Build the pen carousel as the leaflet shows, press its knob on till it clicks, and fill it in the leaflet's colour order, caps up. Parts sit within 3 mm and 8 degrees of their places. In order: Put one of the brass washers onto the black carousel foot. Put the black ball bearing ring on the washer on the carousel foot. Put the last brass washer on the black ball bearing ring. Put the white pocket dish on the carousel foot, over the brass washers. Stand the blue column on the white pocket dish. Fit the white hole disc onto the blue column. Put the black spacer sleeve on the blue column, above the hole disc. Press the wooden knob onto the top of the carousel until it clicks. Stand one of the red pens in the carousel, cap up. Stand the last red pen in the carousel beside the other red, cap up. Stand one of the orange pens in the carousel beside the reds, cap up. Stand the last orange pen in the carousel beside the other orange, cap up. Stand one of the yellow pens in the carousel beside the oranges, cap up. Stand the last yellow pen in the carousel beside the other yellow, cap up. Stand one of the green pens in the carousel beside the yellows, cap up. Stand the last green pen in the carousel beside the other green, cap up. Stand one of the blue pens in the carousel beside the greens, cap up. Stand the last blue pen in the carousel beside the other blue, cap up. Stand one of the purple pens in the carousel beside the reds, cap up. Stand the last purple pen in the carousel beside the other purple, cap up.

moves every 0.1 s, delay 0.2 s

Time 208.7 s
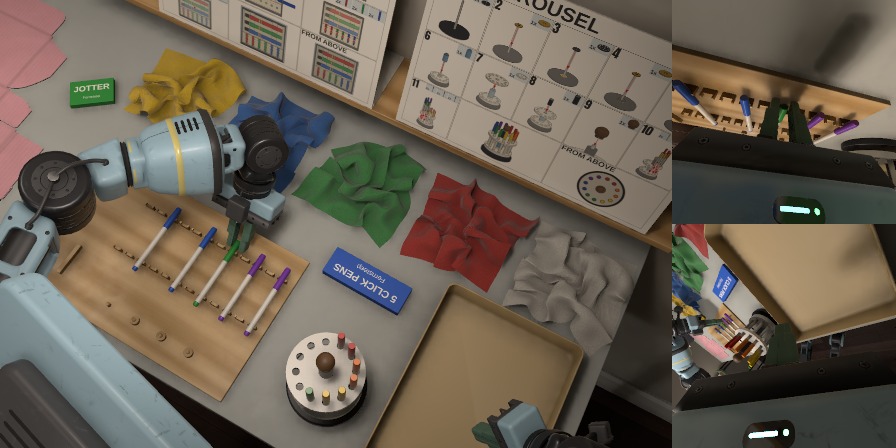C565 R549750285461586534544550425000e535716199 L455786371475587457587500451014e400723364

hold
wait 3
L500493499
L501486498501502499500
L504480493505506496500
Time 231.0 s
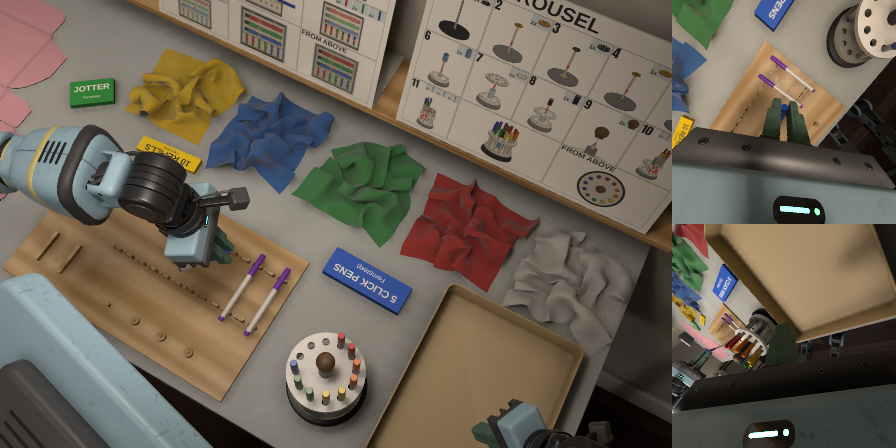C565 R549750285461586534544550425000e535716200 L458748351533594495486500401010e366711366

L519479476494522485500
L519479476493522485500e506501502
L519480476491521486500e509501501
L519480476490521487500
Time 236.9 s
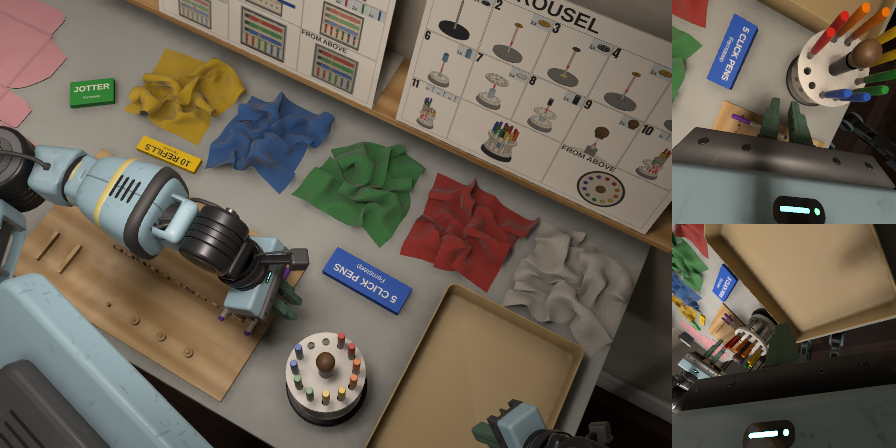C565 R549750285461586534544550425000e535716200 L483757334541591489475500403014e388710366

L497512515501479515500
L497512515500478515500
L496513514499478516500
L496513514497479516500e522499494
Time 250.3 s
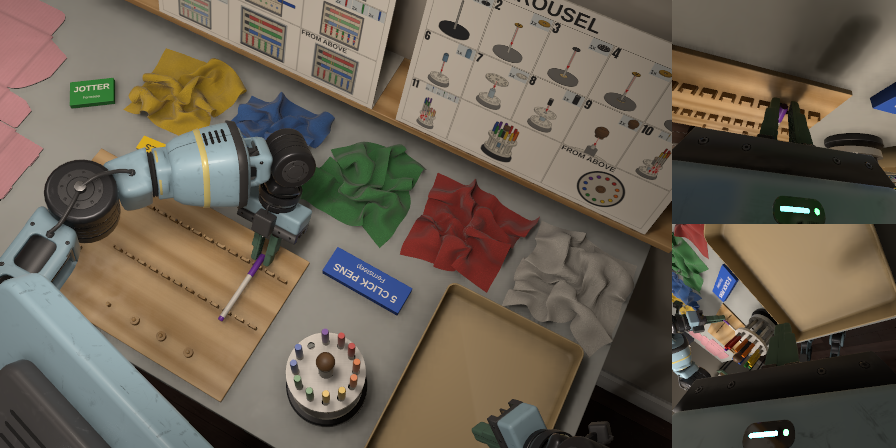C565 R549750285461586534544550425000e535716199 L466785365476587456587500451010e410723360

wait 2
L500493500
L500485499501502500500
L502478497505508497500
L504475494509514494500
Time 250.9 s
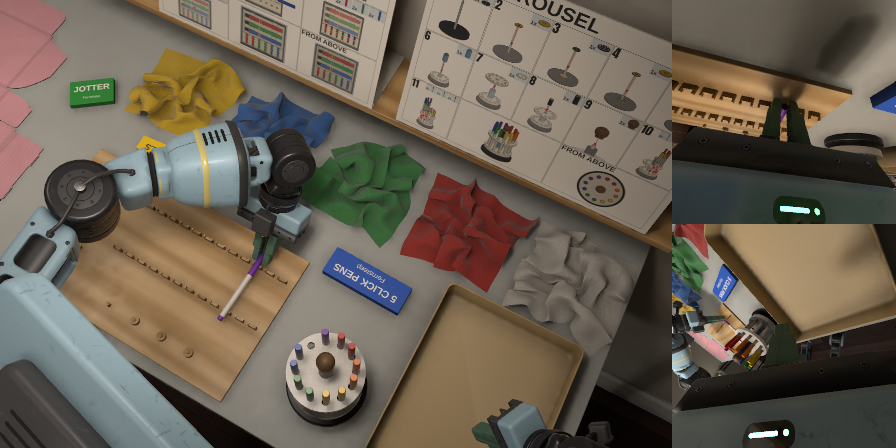C565 R549750285461586534544550425000e535717199 L466784365476587456587500451010e410723360

L505473491511519491500
L506474489511521490500e489475502
L506474489511522488500e487478503
L507474490510523487500e485481503
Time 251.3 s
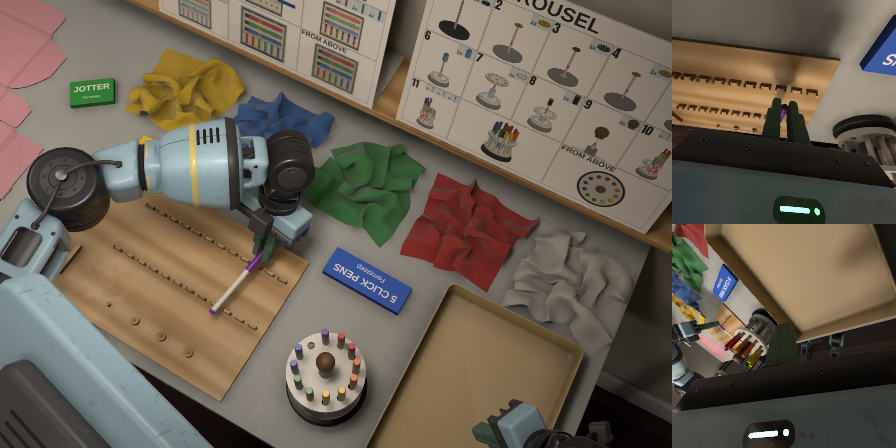C565 R549750285461586534544550425000e535717199 L468774362476593472576500435010e406715362

L505475490509522487500
L508471489508522485500
L506475488506522485500
L507473489505523484500
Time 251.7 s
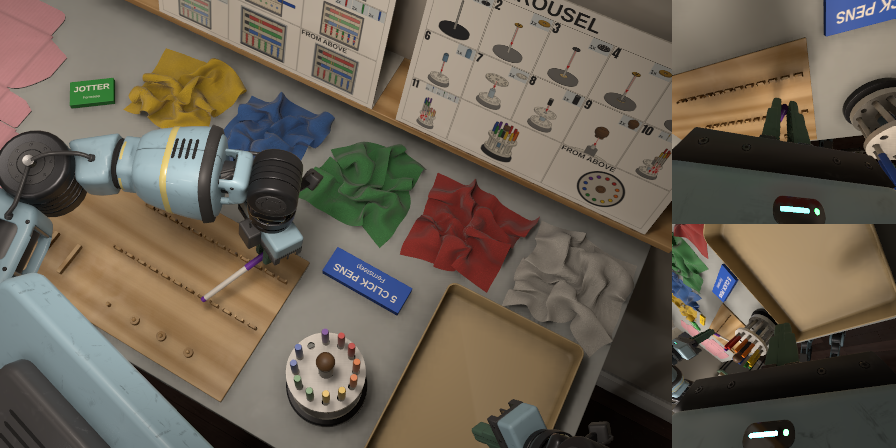C565 R549750285461586534544550425000e535716199 L471762357489599494551500414010e400707363

L507473489504523484500
L507473488502522484500
L507474488500522483500e477498503
L507474488499522483500e479498502
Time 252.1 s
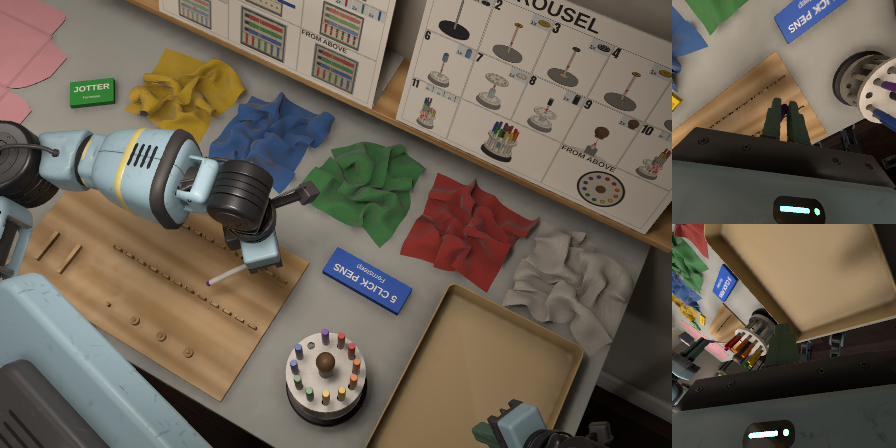C565 R549750285461586534544550425000e535716199 L474751352512599503519500402010e392704364

L507473488498522483500
L507473487497523484500
L507474487495523484500
L507476486494522484500
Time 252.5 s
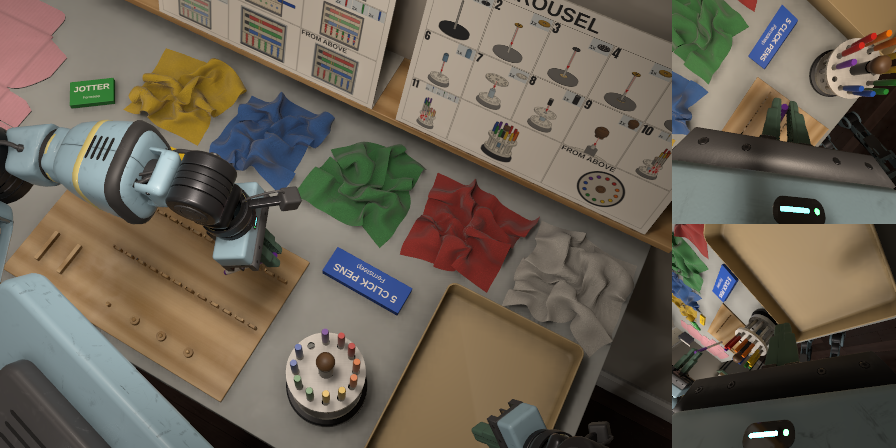C565 R549750285461586534544550425000e535717200 L477739347537593494485500401010e383703365

L508481484492522485500
L510486481491523485500
L512492477490523486500e504513502
L513496473489522487500
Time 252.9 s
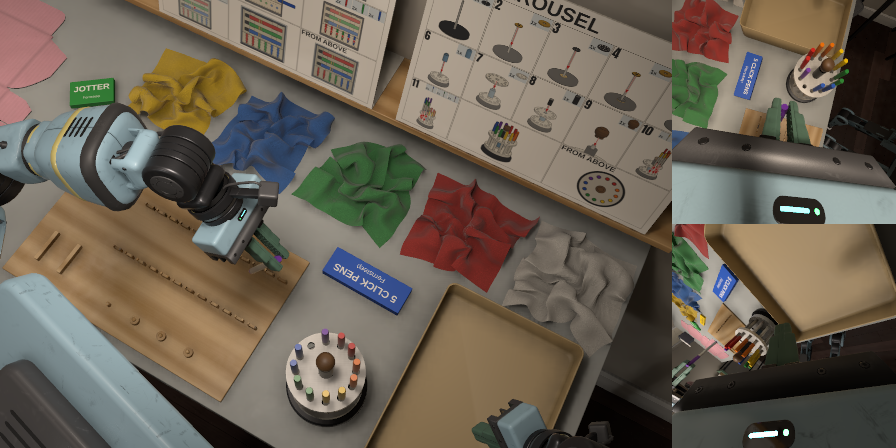C565 R549750285461586534544550425000e535717199 L480729341552581472453500412010e379707366

L515500469488522488500
L516504468487522489500
L514505471489518491500
L511505478492513494500
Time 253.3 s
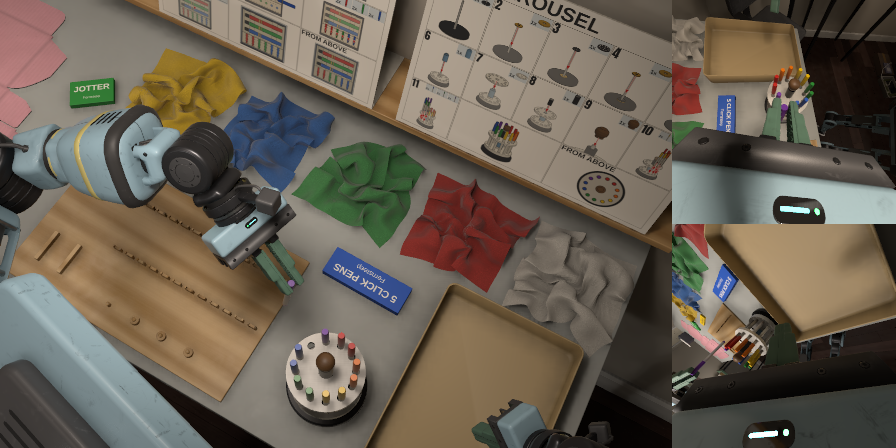C565 R549750285461586534544550425000e535716199 L486726330552563443426500432010e384714367

L506503488495507497500
L502501496
hold
hold
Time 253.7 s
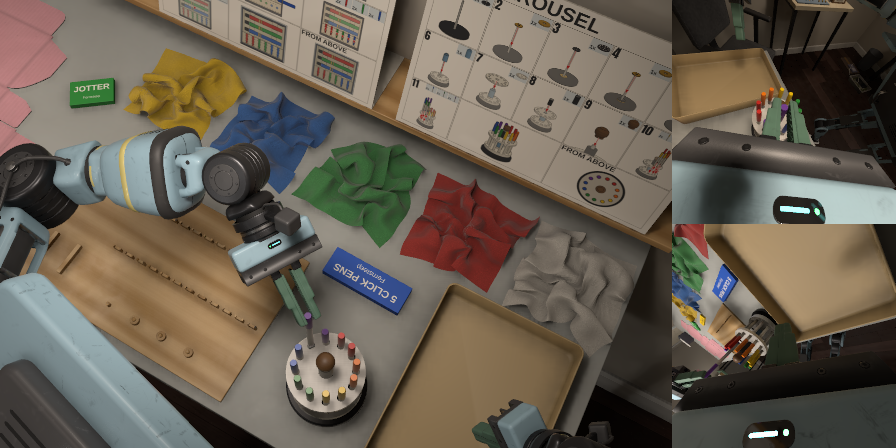C565 R549750285461586534544550425000e535716199 L491728320544550426414500449010e393722366

hold
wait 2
L500501499502500501500
L500503498503500501500
L500507498
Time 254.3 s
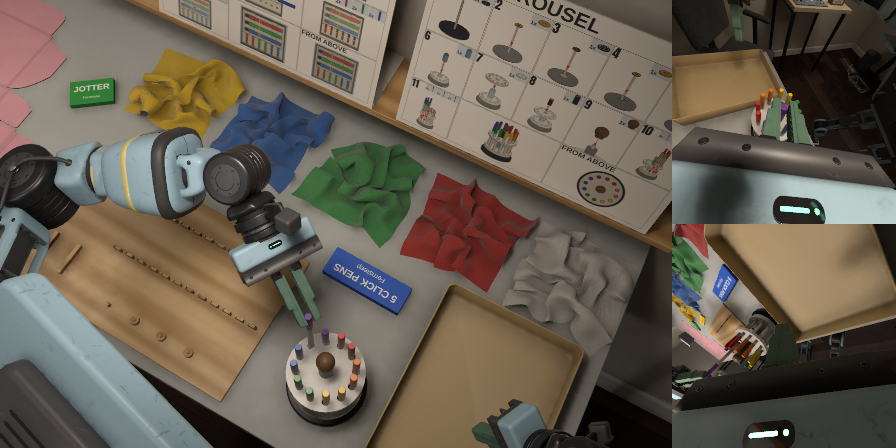C565 R549750285461586534544550425000e535716199 L491728320544550426414500449010e393722365

L500512500501500500500e499502500
L500521500e498507500
L500530500e497512500
L500533500e496514500
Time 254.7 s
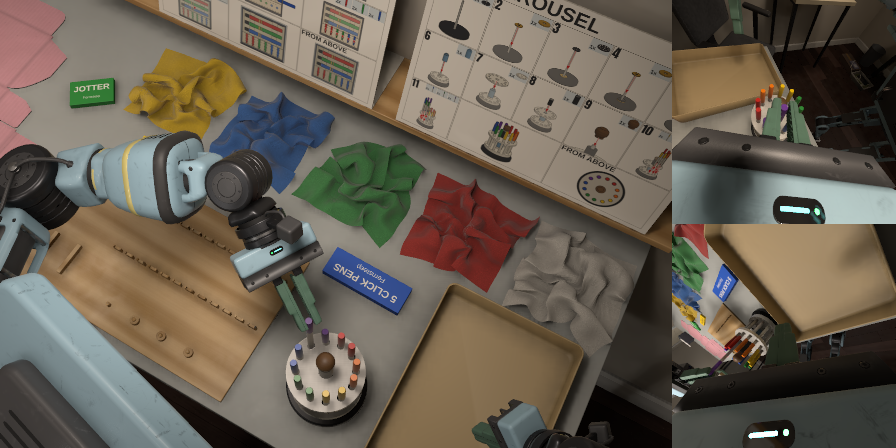C565 R549750285461586534544550425000e535716199 L491732320544553427414501449010e393722365

L500529500e496511500
L500521500
L500514500
L500506500
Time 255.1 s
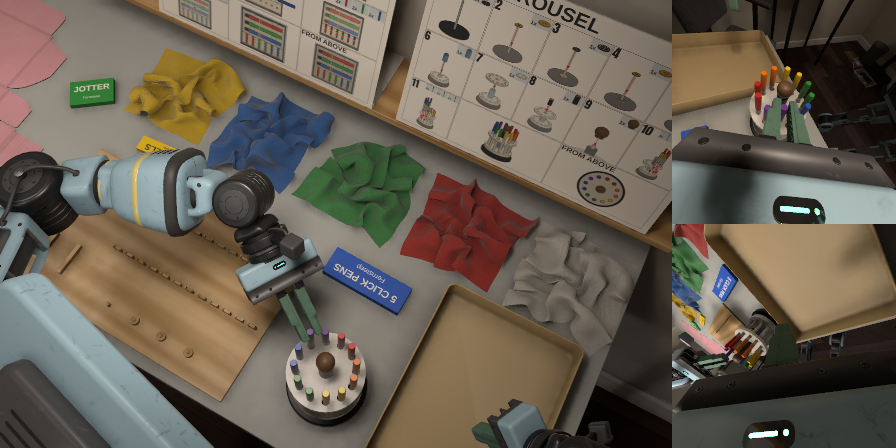C565 R549750285461586534544550425000e535717199 L491746320544553427414500449010e391727365

hold
hold
L500502500
L500504500500500500510
L500503500500500500504
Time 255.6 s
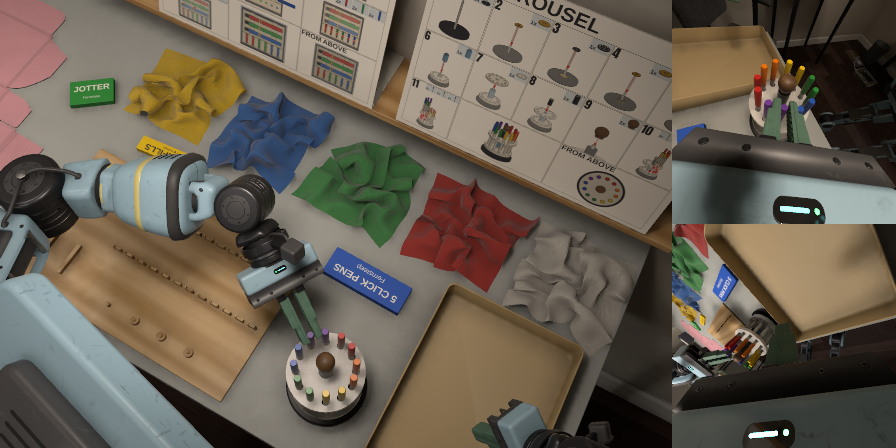C565 R549750285461586534544550425000e535716199 L491748320544553427414501449010e391729365

hold
hold
hold
hold
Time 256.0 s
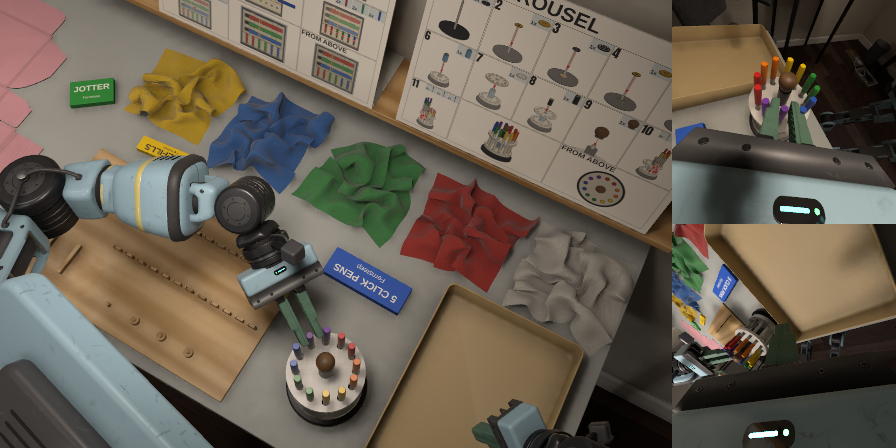C565 R549750285461586534544550425000e535716199 L491749320544553427414501449014e391730365

hold
hold
L499492502
L497483505500500500540
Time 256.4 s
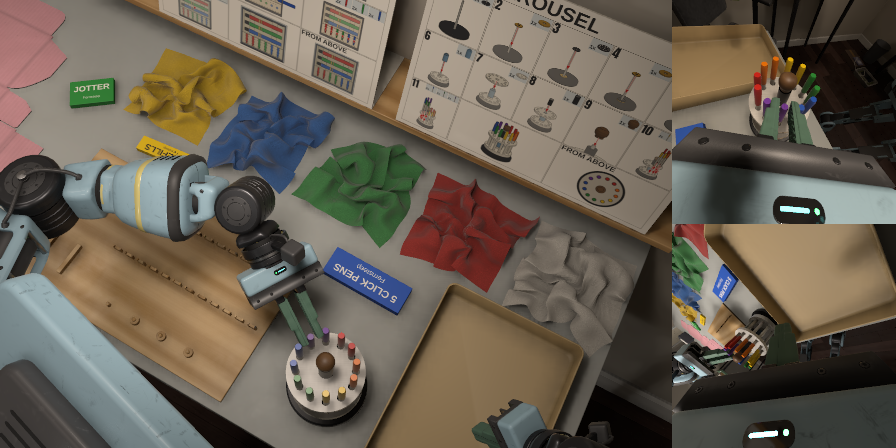C565 R549750285461586534544550425000e535717199 L491749320544553427414501449014e391729365

L493475513500500500540
L488473521500500500540
L485473526500500500540e488488502
L485477526500500500526e489488502
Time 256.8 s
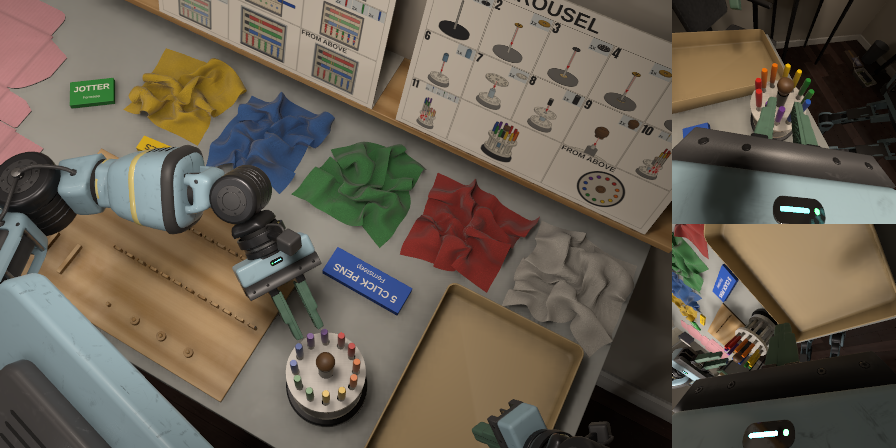C565 R549750285461586534544550425000e535717199 L489743322544553427414501449029e390727366

L490483520e493492501
L494491512e496496501
L497495505
hold
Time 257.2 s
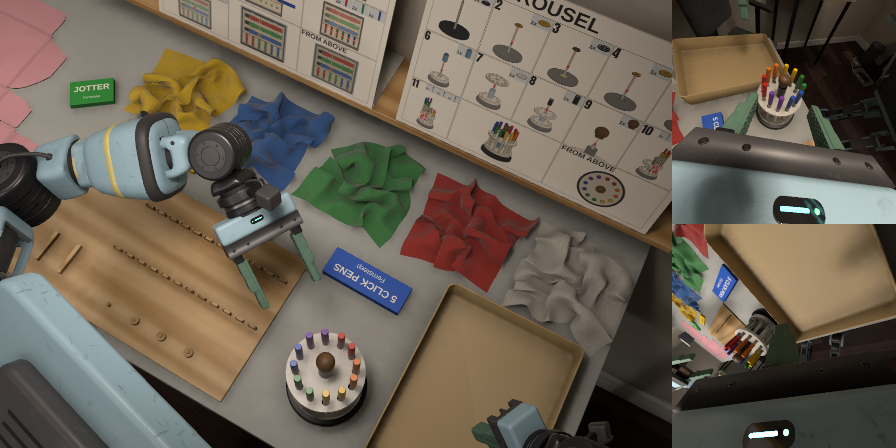C565 R549750285461586534544550425000e535716199 L483733333544553427414501449070e385723367

hold
hold
hold
hold
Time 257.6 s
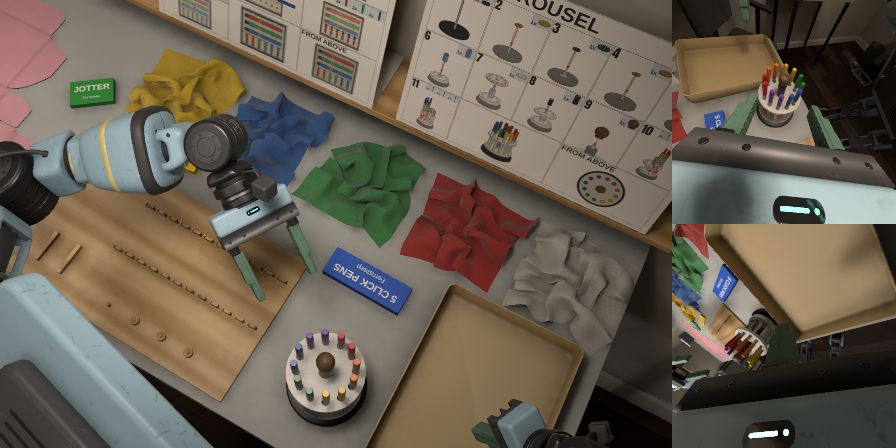C565 R549750285461586534544550425000e535716200 L482731334544553427414501449070e385722367

hold
hold
hold
hold
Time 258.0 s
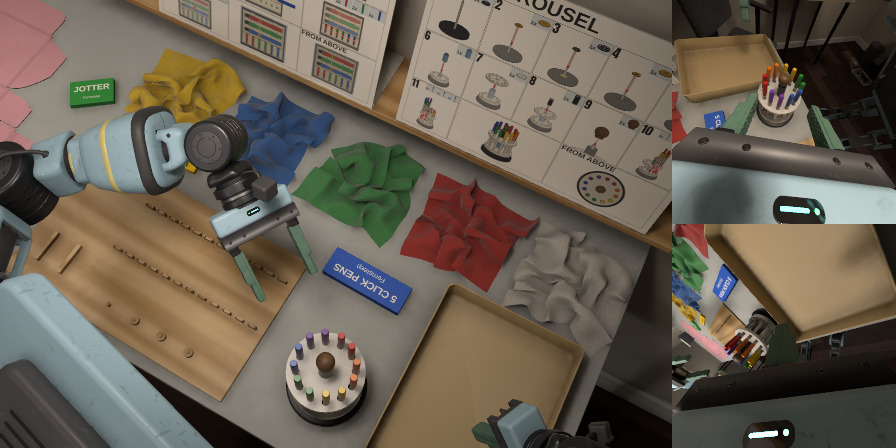C565 R549750285461586534544550425000e535716200 L482731334544553427414501449070e385722367

hold
hold
hold
hold
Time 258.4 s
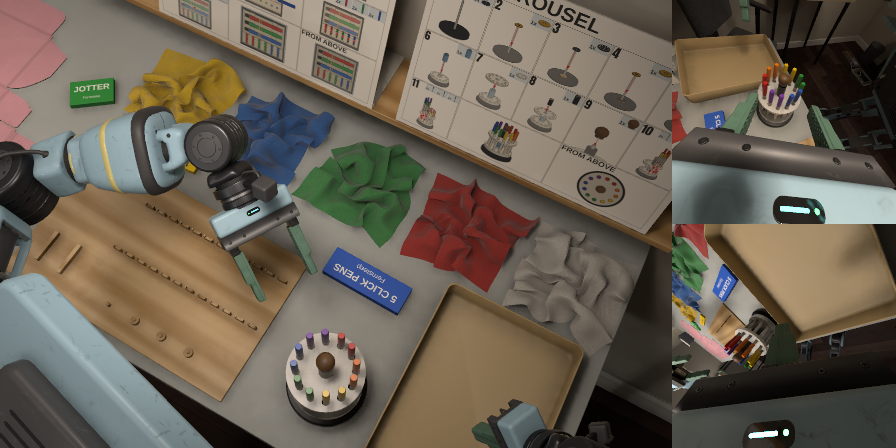C565 R549750285461586534544550425000e535716199 L482732334544553427414501449070e385722367

done
